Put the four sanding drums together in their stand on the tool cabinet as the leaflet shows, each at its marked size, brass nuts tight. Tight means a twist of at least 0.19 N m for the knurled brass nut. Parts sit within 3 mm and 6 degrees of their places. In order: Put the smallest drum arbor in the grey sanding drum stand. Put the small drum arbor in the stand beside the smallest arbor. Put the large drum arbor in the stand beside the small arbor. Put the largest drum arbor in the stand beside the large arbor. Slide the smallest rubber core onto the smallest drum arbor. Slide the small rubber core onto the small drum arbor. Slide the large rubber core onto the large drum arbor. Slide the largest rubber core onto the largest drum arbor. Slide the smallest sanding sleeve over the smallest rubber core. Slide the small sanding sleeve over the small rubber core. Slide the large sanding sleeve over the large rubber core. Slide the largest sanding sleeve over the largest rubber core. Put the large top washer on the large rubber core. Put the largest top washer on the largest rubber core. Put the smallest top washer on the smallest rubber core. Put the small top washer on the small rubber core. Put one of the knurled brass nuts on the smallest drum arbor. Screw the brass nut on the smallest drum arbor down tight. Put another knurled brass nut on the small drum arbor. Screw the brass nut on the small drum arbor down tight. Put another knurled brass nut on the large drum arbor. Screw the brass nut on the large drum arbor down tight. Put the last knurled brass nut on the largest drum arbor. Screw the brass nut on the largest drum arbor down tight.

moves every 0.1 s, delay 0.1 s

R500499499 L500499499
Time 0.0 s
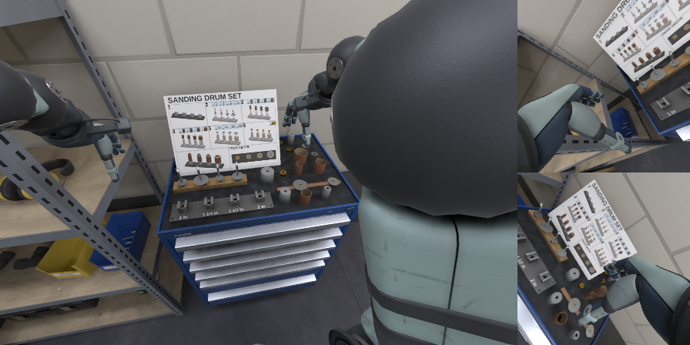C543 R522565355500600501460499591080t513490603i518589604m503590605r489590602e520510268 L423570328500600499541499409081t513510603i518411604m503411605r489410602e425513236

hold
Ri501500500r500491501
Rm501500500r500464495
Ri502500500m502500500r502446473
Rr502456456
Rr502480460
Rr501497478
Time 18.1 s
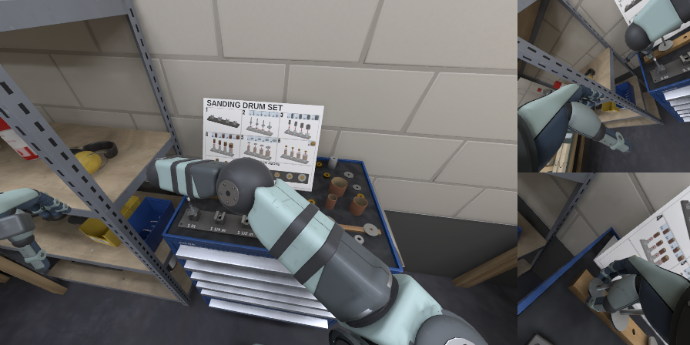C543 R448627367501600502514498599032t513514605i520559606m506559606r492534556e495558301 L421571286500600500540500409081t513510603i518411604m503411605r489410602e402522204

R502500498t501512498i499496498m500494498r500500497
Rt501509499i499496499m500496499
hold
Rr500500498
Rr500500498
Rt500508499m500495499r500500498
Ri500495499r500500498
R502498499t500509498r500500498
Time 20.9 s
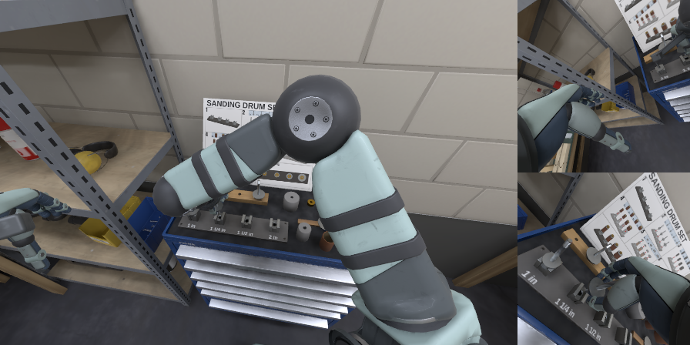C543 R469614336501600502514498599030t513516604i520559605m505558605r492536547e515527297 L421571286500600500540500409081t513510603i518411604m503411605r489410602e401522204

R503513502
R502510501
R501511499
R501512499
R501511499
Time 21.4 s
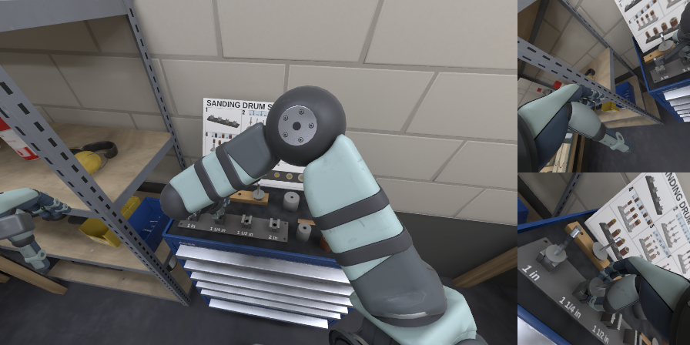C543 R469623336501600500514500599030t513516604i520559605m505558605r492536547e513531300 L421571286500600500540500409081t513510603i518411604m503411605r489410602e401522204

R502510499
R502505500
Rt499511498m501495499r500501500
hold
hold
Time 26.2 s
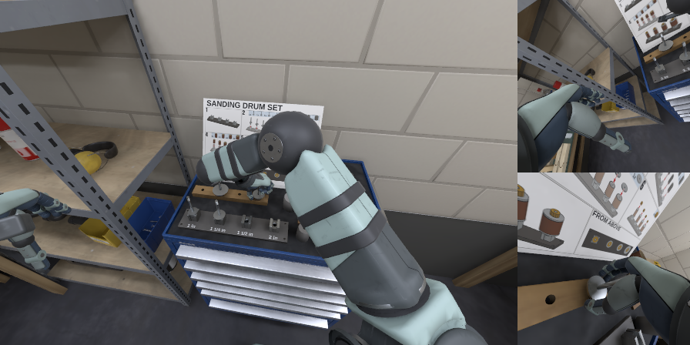C543 R499628359501600501585499553046t513511604i520570606m505569606r492533555e511541307 L421571286500600500540500409081t513510603i518411604m503411605r489410602e401523204

Rt500504500i500496500m501494500
Rt500504500i500496500m500494500
Rt500499500i500494500m500497500
Rm500500499
Ri500494500m500500499
Rt500504499i500499499m500497499
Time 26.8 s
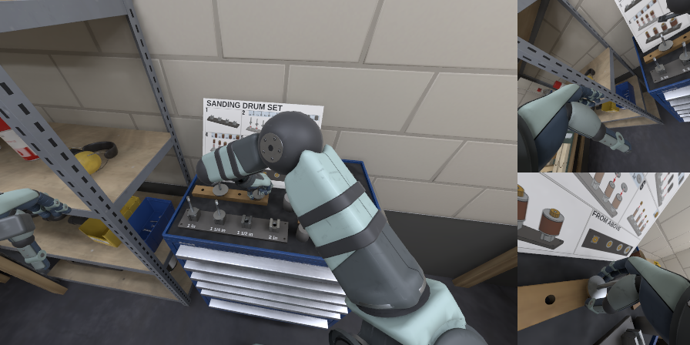C543 R499628360501600501585499553039t512511605i520563606m505564605r492533555e511541307 L421571286500600500540500409081t513510603i518411604m503411605r489410602e401523204

Rt501510499i499497499m500495499r500501499
Rr500500497
hold
Rr500500498
Rm500496499r500500498
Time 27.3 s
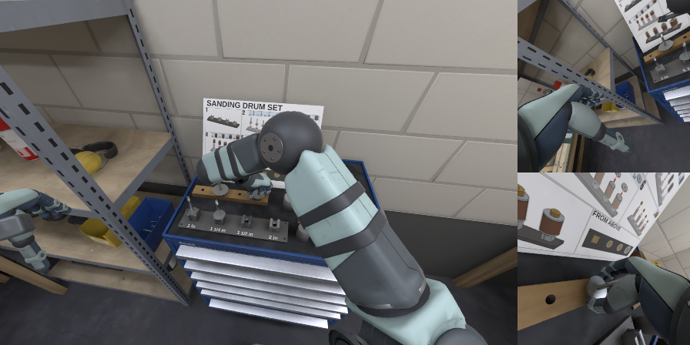C543 R499628359501600501585499553037t513513604i520563605m505562605r492534552e511541307 L421571286500600500540500409081t513510603i518411604m503411605r489410602e401523204

Rt500508499r500500498
R501498499r500500498
R501492499t500509499i500496499m500495499r500500498
R501484499r500501498
R501476498
R499470494t500510499r500501498
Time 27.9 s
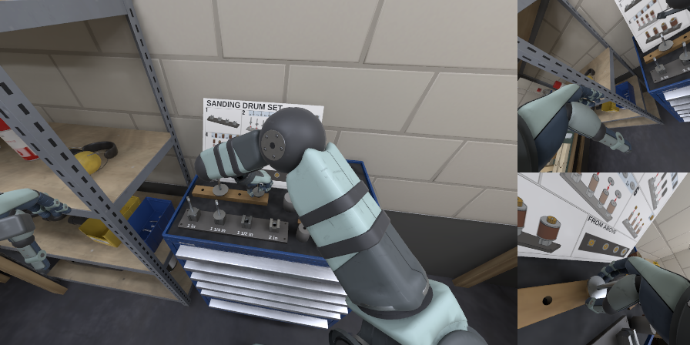C544 R499624359501600501585499553037t513513604i520563605m505562605r492534549e512539305 L421571286500600500540500409081t513510603i518411604m503411605r489410602e401523204

R495469482t500511499i499496500e497479479
R491472470m500494499r500501499e495477474
R488480461
R487488458i500495499
R489497462
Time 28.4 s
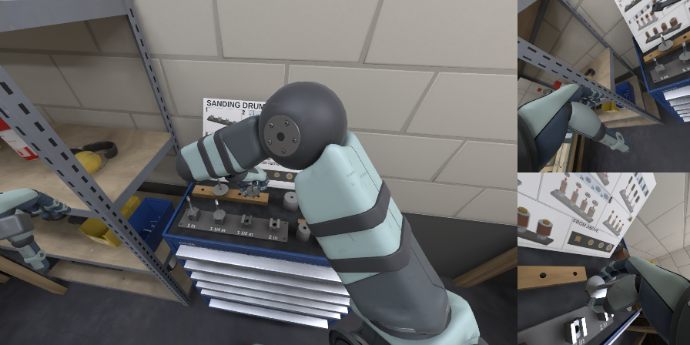C543 R493610343501600501585498553037t513513605i520563605m506562606r492536547e512526293 L421570286500600500540500409081t513510603i518411604m503411605r489410602e401522204

R491504469500500500500
R495510479
R498512488
R500509495
hold
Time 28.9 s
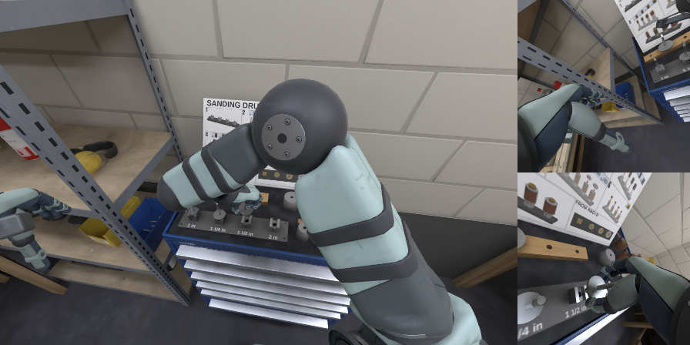C543 R490614333501600502585498553037t512513605i520562605m506562606r492536547e510527291 L421571286500600500540500409081t513510603i518411604m503411605r489410602e401522204

hold
hold
R502505500496500499500
R502511501493500498500
R501512501494500498500
R501510500
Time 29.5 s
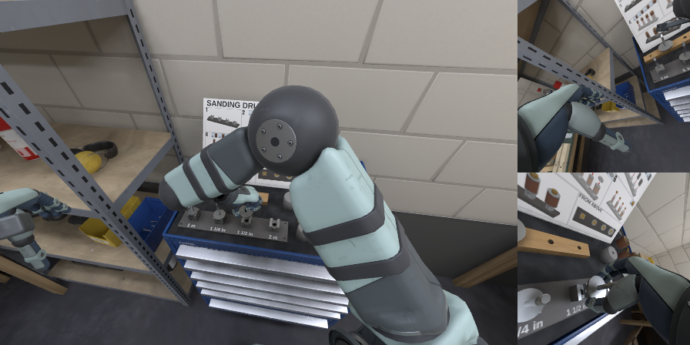C543 R490617333503600496585500553037t512513605i520562605m506562606r492536547e509529293 L421570286500600501540500409081t513510603i518411604m503411605r489410602e401522205

R502510499
R502511498
R502511499
R502510500
R501506500
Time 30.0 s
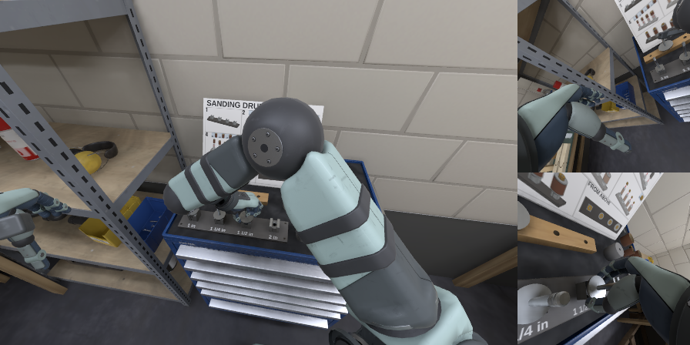C543 R490623333504600494585500553037t512513605i520563605m506562606r492536547e507532296 L421570286500600500540500409081t513510603i518411604m503411605r489410602e401522204

hold
hold
Rt502511499m499494498r500501499
R502499499t501508499i499497500m500495498
R502499499500499501500t500503500i500499500m500498500r499500500
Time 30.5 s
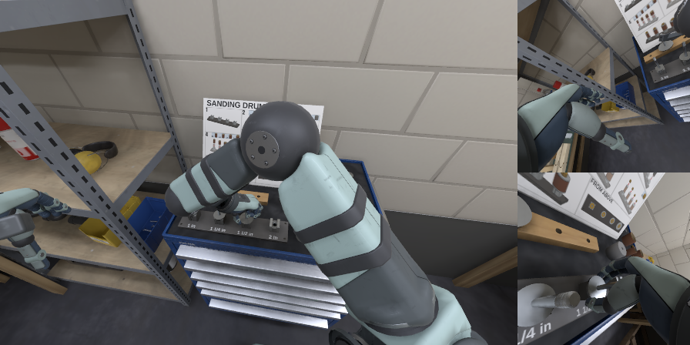C543 R490625333504600494585500553037t512513605i520562605m505562606r492536547e506533296 L421571286500600500540500409081t513510603i518411604m503411605r489410602e401522204

R501499499500498501500t499500500i500501500m500501500r500499501
Rt499499500m500501500
Ri500501500m500501500
Rt500499500i500501500m500501500
Rt500497500i500503500m500503500
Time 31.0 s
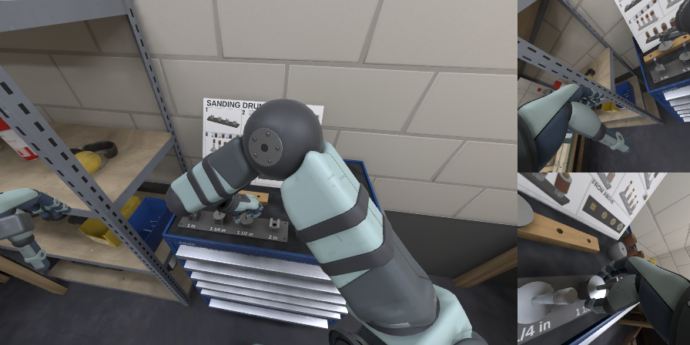C543 R490625333503600494584501554040t512511605i521564605m505564606r492535548e507533296 L421571286500600500540500409081t513510603i518411604m503411605r489410602e401522204

Rt500494500i500506500m500508500r500499502
R502497500500501500500t500492500i500509500m500510500r500499504
R502490501500500500500t500490500i500511500m500511500r500499505
R501483503501497500500i499509500m500509500r500499505
R499479512501494501500
R495478523501491501500t500499500r500500503
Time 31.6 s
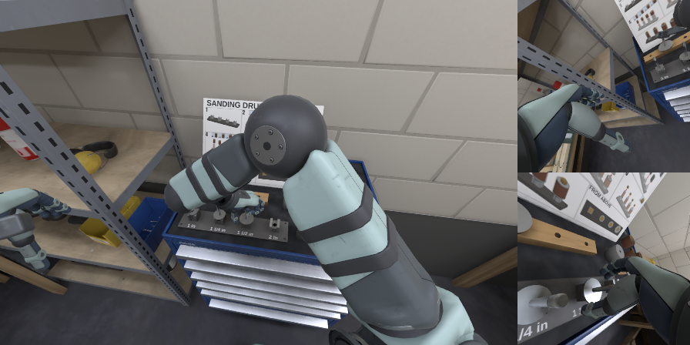C543 R490621334503600494583500555064t512500605i520577606m505577606r492534553e508531294 L421571286500600500540500409081t513510603i518411604m503411605r489410602e401522204

R485482533501488501500i500501500
R476489538502486502500
R469498537502485502500
R467504535502486502500e482526508
R470509529502488502500e484530512
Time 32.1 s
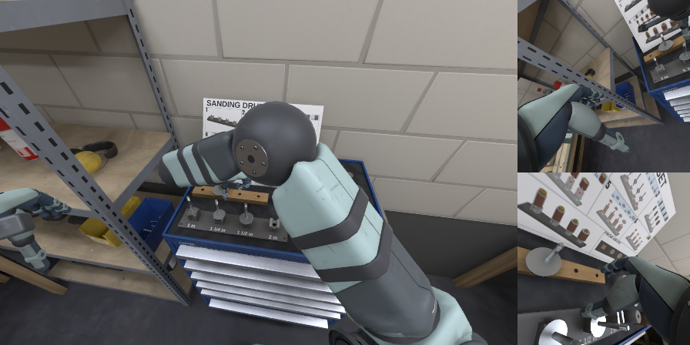C543 R477614353502600497566501575067t512499605i520579606m505579606r492534556e501537294 L420571286500600500540500409081t513510603i518411604m503411605r489410602e401522204

R475512524502490502500e486531511
R481512517502492501500e489529509
R486510511501495501500e491525507
R493505505501498501500
R499501501
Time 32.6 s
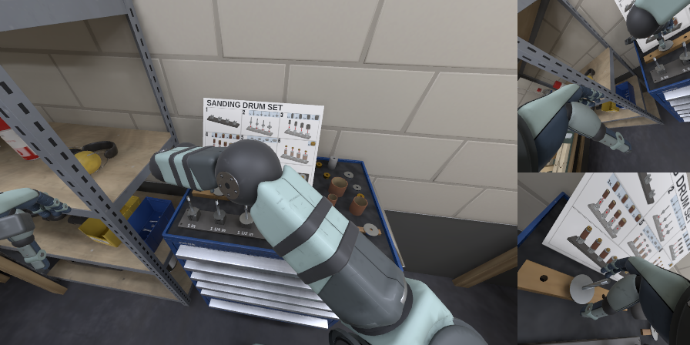C544 R465619364500600500555500584067t512499605i520579606m505579606r492534556e496549298 L421571286500600500540500409081t513510603i518411604m503411605r489410602e402522204

hold
hold
R503506500
R503513500
R502515499501500500500
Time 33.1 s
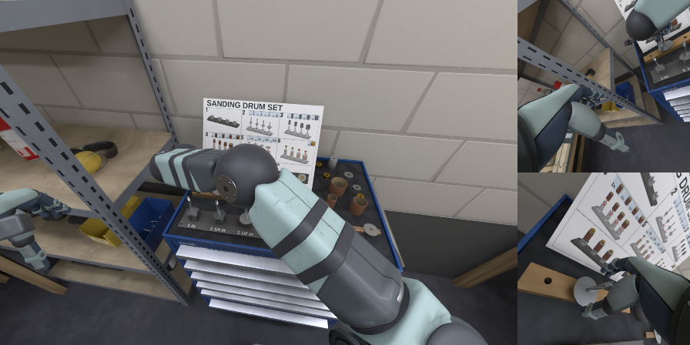C543 R465620364500600500555500584067t512499605i520579606m505579606r492534556e496550299 L421571286500600501540500409081t513510603i518411604m503411605r489410602e401522204

R502515499501500499500
R502512499
R502508499
R502504499
hold
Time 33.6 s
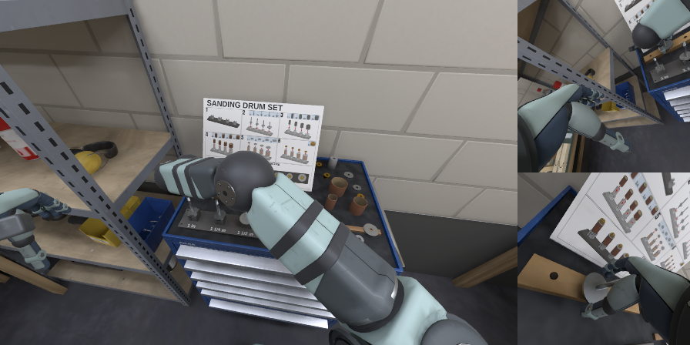C543 R465628364501600501554498584067t512499605i520579606m505579606r492534556e495554300 L421571286500600500540500409081t513510603i518411604m503411605r489410602e402522204

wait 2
Rt500501500i500497500m500497500
Rt500503500i500496500m500496500
Ri500496500
Rt500503500i500496500m500496500
Rt500503500i500496500m500495500
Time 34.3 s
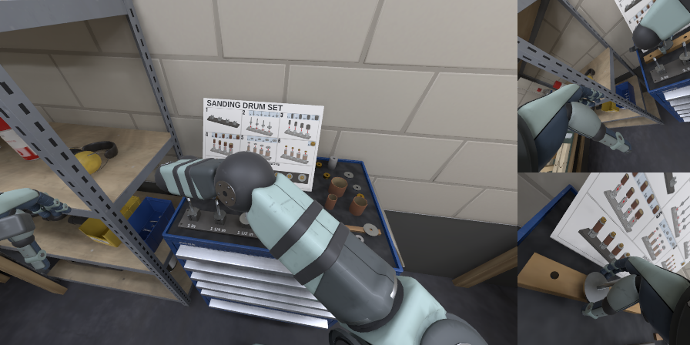C543 R465628364501600501554498584061t512502605i520575605m505576606r492534556e495554300 L421571286500600500540500409081t513510603i518411604m503411605r489410602e401522204

Ri500496500
Rt500502500i500496500m500495500
Rt500503500i500496500m500495500
Ri500495500m500495500
Rt500498500i500500499m500497500
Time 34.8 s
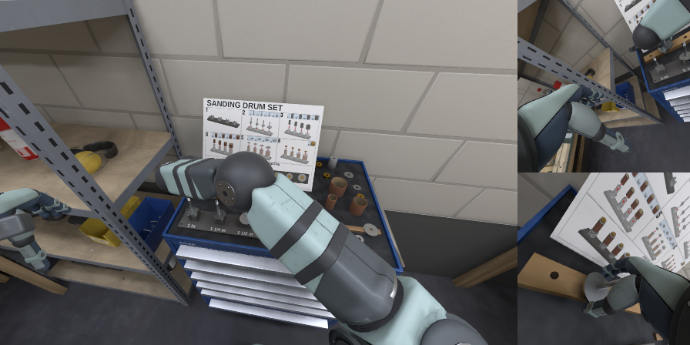C543 R465628364501600501554498584051t512505605i520569606m505568606r492534556e495554300 L421571286500600500540500409081t513510603i518411604m503411605r489410602e401522204

Rt500502500i500499500m500498499
Rt500508500i500498500m500497499r500500498
Rt501511500i500496500m500496499
Ri500495500m500495499r500500497
Rm500494499
Ri499495500r500500498
Rr500500498
Rt500510499r500500498
hold
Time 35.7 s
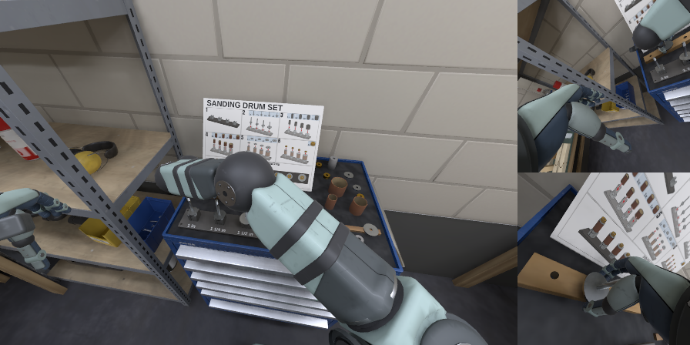C543 R465628364501600501554498584049t513506605i520568606m505567605r492534551e495554300 L421571286500600500540500409081t513510603i518411604m503411605r489410602e401522204

R502494499m500495499r500500498
R502486499
R504477498
R507470496r500501498
R518470492
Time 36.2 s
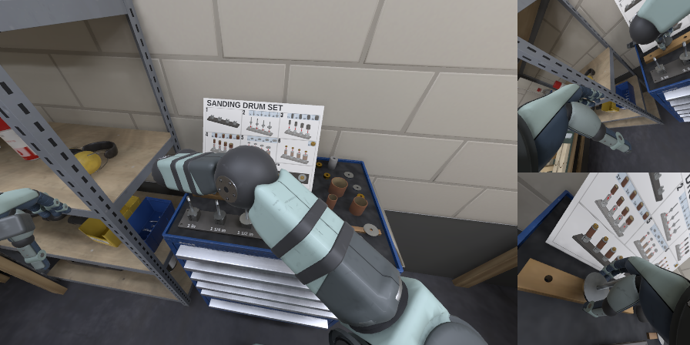C544 R467619364501600501554498584049t513506604i520568606m505568605r492534549e497548298 L421571286500600500540500409081t513510603i518411604m503411605r489410602e402522204

R533475485
R543481479
R547486476r500501499
R547490474500500500500
R545493472
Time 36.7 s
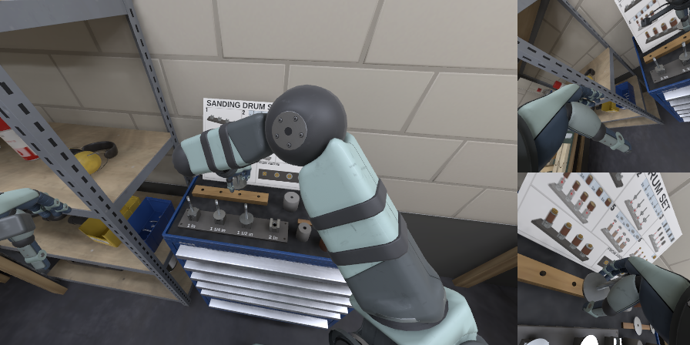C543 R486610355501600502555498584049t513506604i520568606m505568605r492536547e513530299 L421571286500600500540500409081t513510603i518411604m503411605r489410602e401522204

R543496470
R542499468
R537503468
R529507469500499500500
R519509472
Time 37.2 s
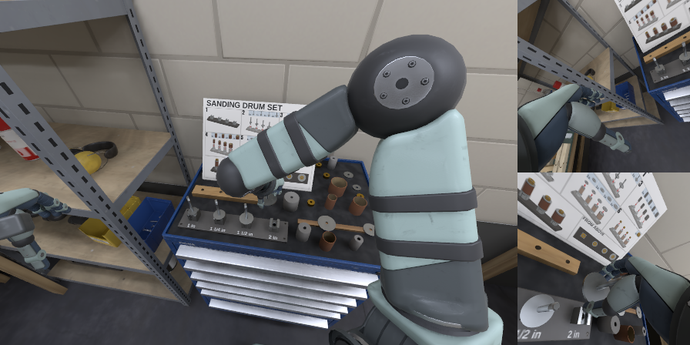C543 R507611338501600502555498584049t513506604i520568606m505568605r492536547e534519296 L420571286500600500540500409081t513510603i518411604m503411605r489410602e401523204

R509509477e501501501
R503507484
hold
hold
R502499499
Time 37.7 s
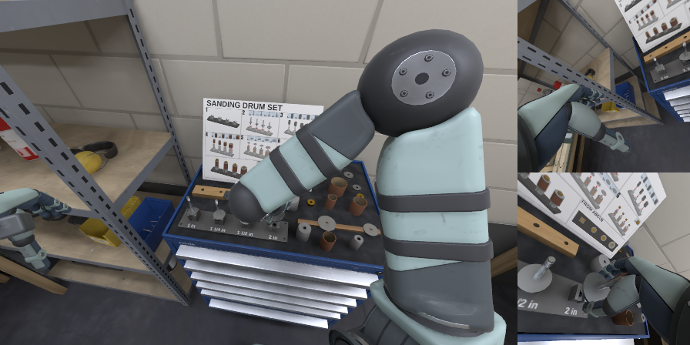C543 R511614330501600502554498584049t513506604i520568606m505568605r492536547e536518296 L420571286500600500540500409081t513510603i518411604m503411605r489410602e401522204

hold
R502503499
R502509500501500503500
R503512500
R502511499501500502500
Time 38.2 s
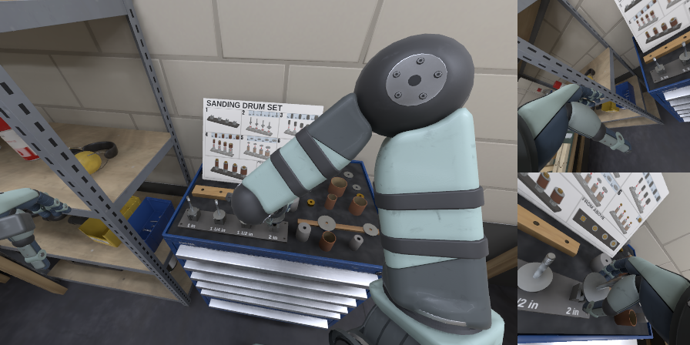C543 R512617330498600502554499584049t513506604i520568606m505568605r492536547e536519297 L420571286500600500540500409081t513510603i518411604m503411605r489410602e401522204

R501511499
R501512499
R501512499
R501511499
R501507499
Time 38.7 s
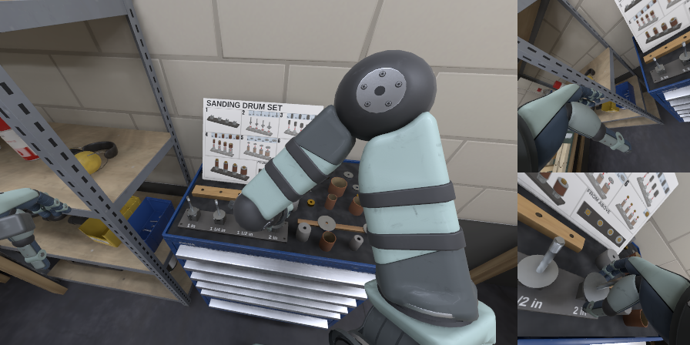C543 R512625330498600503554499584049t513506604i520568606m505568605r492536547e532523301 L420571286500600500540500409081t513510603i518411604m503411605r489410602e401523204

hold
hold
hold
R501500499t500505500i500498500m500498500
R501500499500499500500t499500500i500499500m500499500
Rt500499500i500501500m500501500
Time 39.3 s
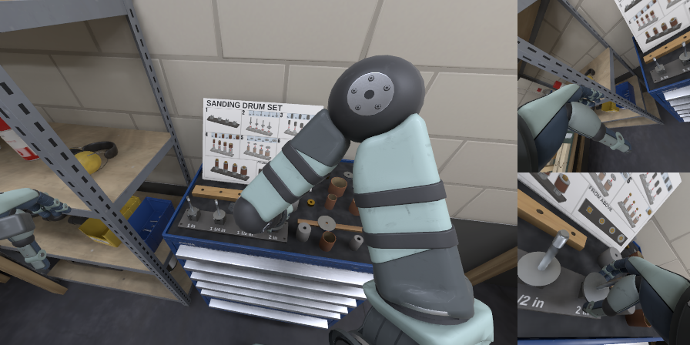C543 R512626330497600503554499584050t513505604i520569606m505568606r492536547e532524302 L420571286500600500540500409081t513510603i518411604m503411605r489410602e401523204

R501499499500499500500
Rt500499500i500502500m500501500
Rm500502500
R501499500500501501500t500495500i500505500m500505500
R501497500t500494500i500508500m500509500r500499504
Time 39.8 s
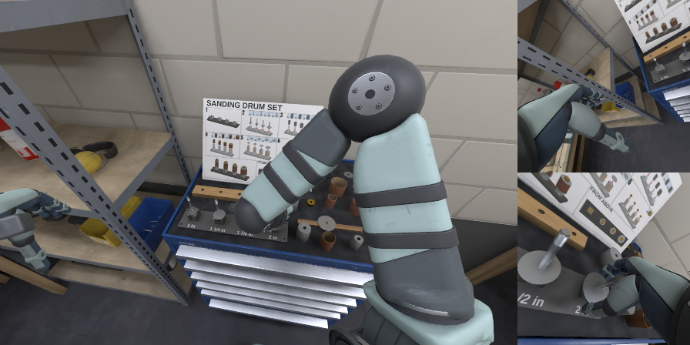C543 R512625330497600503553499585056t512502604i520571606m505571606r492536547e532524302 L420571286500600500540500409081t513510603i518411604m503411605r489410602e401523204

R502491501500496500500t500496500
R504484502500489499500t501500500r500499504
R509483508500484500500t500502500r500499505
R515486513500482500500
R518488514501481500500r500499504
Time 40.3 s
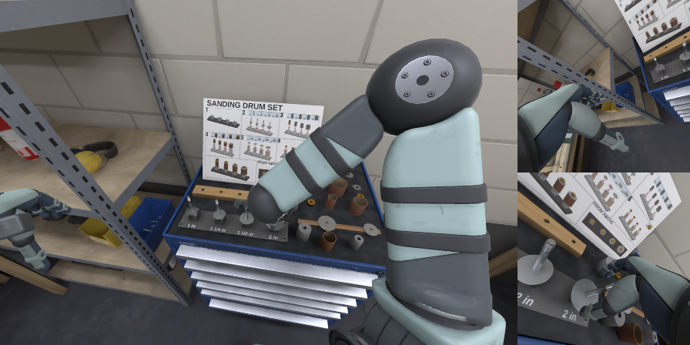C543 R514619333497600502538499593066t513500604i520578606m505578606r492534553e541520300 L421571286500600500540500409081t513510603i518411604m503411605r489410602e401523205

R519489512501481500500e553505500
R519490510500481499500
R520491507500481499500
R521492504500481500500
R521493501500481500500
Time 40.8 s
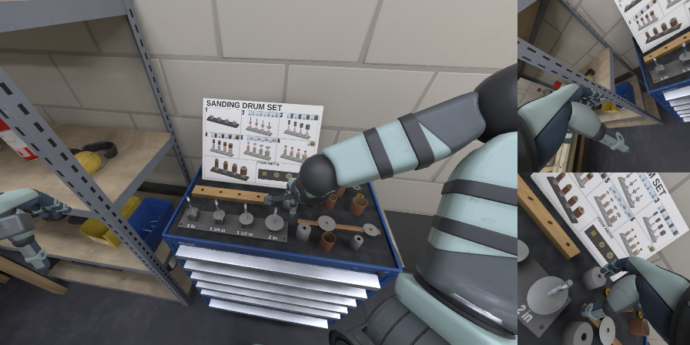C543 R524614339497600502502498600065t512500604i520578606m505578606r492534556e570523298 L420571286500600500540500409081t513510603i518411604m503411605r489410602e401523204

R521494499500481499500e560538489
R520495497500481499500e559553491
R520496496500481499500e553563491
R519497495500481499500e542571493
R519498493500481499500e531574493
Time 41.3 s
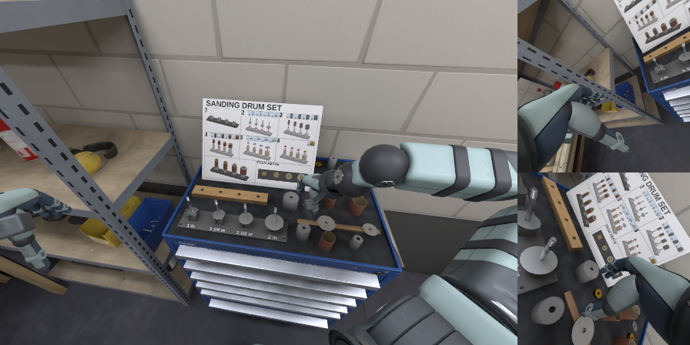C543 R535611339497600501466498594065t512500604i520578606m505578606r492534556e603547292 L420571287500600500540500409081t513510603i518411604m503411605r489410602e400523204

R519500492500482499500
R516500492500484500500
R513500492500485500500e506536492
R514500491500485499500e506521488
R516501490500484499500e507513484
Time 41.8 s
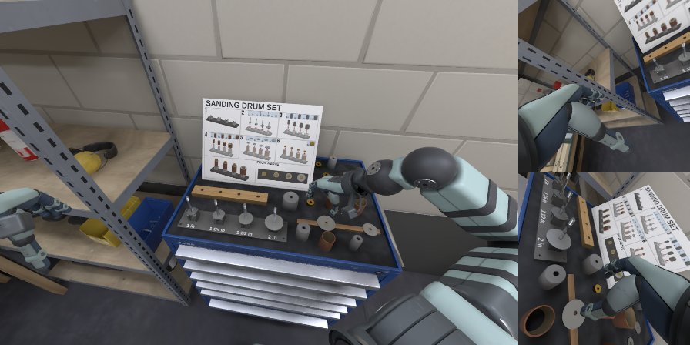C543 R545611335498600500436498577065t512500604i520578606m505578606r492534556e614582286 L420571287500600500540500409081t513510603i518411604m503411605r489410602e400523204

R517501489500482499500e507511482
R518501488501481499500e506508483
R517501487500481499500e506504482
R517502486500481500500e505501485
R517503486500481500500e505498485
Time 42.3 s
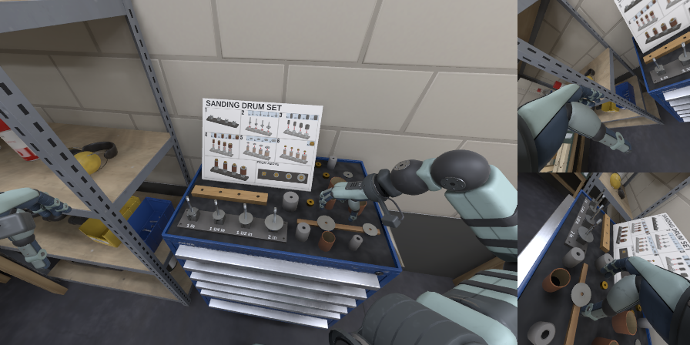C543 R553612329499600500415499553065t512500604i520578606m505578606r492534556e616586278 L420570287500600500540500409081t513510603i518411604m503411605r489410602e400523205

R517504485500481499500e505493484
R517505483500481499500e505490485
R517505482500481499500e503489484
R517506482500482499500e503487486
R515506483500485499500e503488488
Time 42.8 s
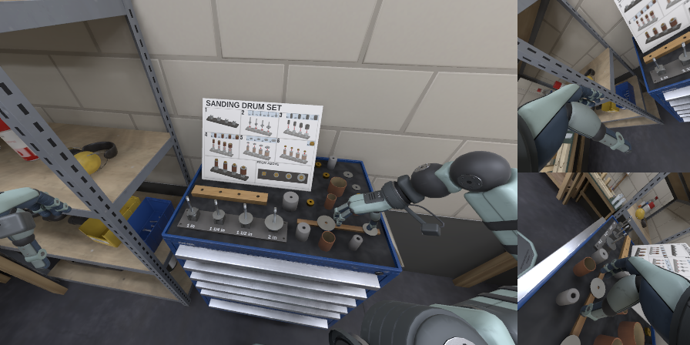C543 R563615321499600500402499519065t512500604i520578606m505578606r492534556e619582269 L420570287500600500540500409081t513510603i518411604m503411605r489410602e400523205

R511505486500489500500e502491490
R505502493500494500500e502493496
Re500497500
hold
hold
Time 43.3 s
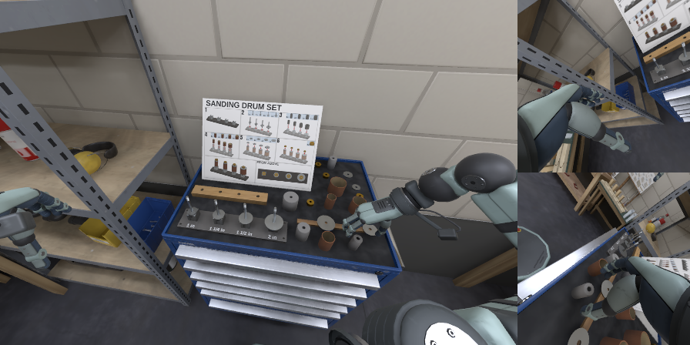C543 R567617317500600500400500505065t512500604i520578606m505578606r492534556e620578265 L420570287500600500540500409081t513510603i518411604m503411605r489410602e400522205

R500499498
hold
R499500497
hold
hold
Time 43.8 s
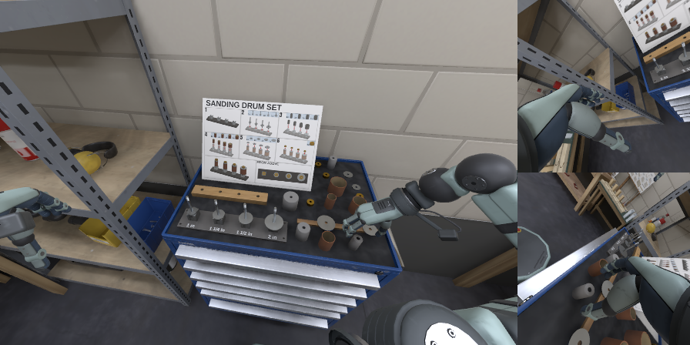C543 R567617317500600500400500506065t512500604i520578606m505578606r492534556e620578264 L420570287500600500540500409081t513510603i518411604m503411605r489410602e400522205

R498507499t500501500
R498514500t500505500i500497500m500496500e501493495
R499518500t500508500i500494500m500493500e500491494
R499518499t500510500i500491500m500490500e500493495
R499515498t500510500i500489500m500490500e500496496
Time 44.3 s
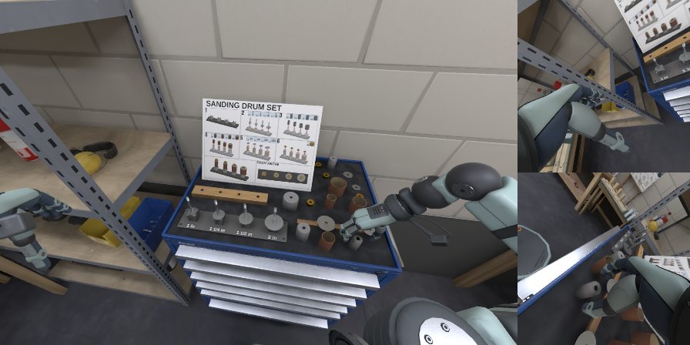C543 R567625317500600500400500506052t513507604i520572606m505572606r492534556e621576262 L420571287500600500540500409081t513510603i518411604m503411605r489410602e400523205

R500510499t500504500i500496500m500495500
R500505499t500504500i500496500m500496500
Rt500501500m500498499
Rt500506500i500496500m500496499r500500498
Rt500501500i500498500m500499500r500501500
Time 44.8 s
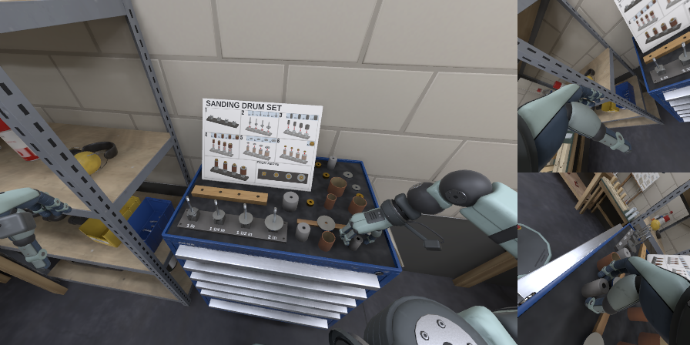C543 R567628317500600500400500506038t513514604i520565606m505564605r492534555e621575262 L420571287500600500540500409081t513510603i518411604m503411605r489410602e400523205

Rt500503500i500497500m500498500
Rt500499500i500500499m500501500r500500501
Ri500501500
hold
R499499499
hold
R499499500
hold
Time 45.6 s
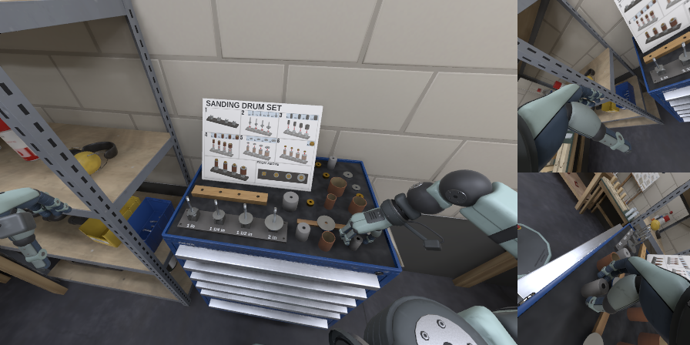C543 R567628317500600500400500506037t513514605i520565606m505564605r492534556e621575262 L420571287500600500540500409081t513510603i518411604m503411605r489410602e400523205

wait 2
Rt500504500i500496500m500497500
Rt500505500i500494500m500495500
Rt500505500i500494500
Rt500504500i500494500m500495500
Rt500504500i500494500m500495500
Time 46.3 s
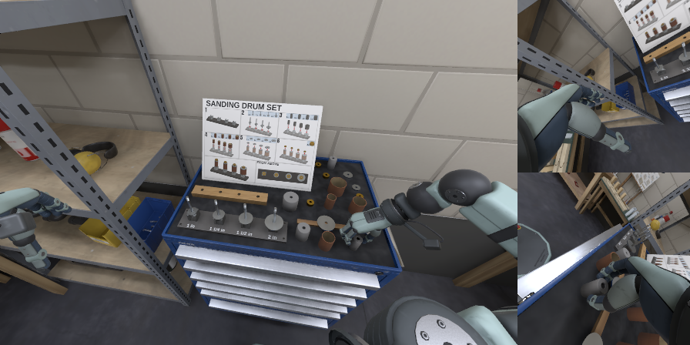C543 R566628318500600500400500506029t513518605i520560606m505560605r492534556e621575262 L420571287500600500540500409081t513510603i518411604m503411605r489410602e400523205

Rt500504500i500493500
Rt500505500i500493500m500495500
Rt500499500i500499499m500495500
Rm500495500
Rt500504499i499495499m500500499
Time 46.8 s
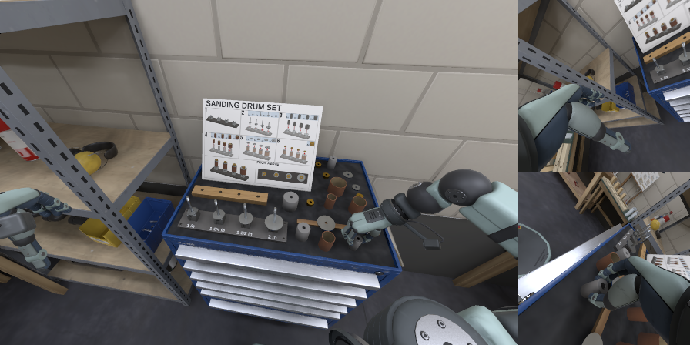C543 R566628318500600500400500506020t512521605i521554606m505554605r492534556e621575262 L420571287500600500540500409081t513510603i518411604m503411605r489410602e400523205

Rt501511498i499493499m500500499r500500499
Rt501516496i499491498m500497498r500500497
R499495498t502515496i499491497m500495498
R499487498t502512498i498491498m500496499
R496479499t502511498r500500498e499491502
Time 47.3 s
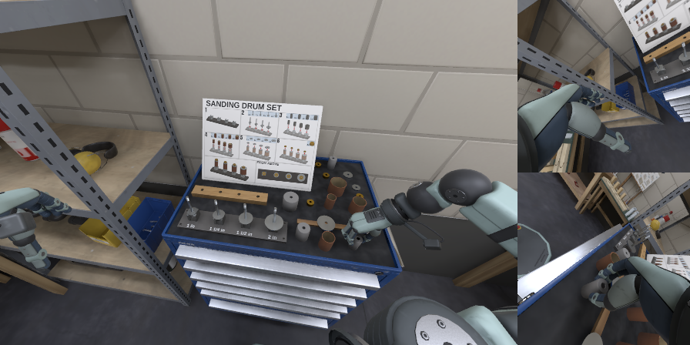C543 R566627317500600500400500506018t512522604i521553606m505553605r492534553e621575262 L420571287500600500540500409081t513510603i518411604m503411605r489410602e400523205

R490473501r500500498e497486507
R480469503t502512497i498491497r500500498e498492515
R470468505e495499526
R463470506r500500498
R458474507t503513497i499491497r500500498
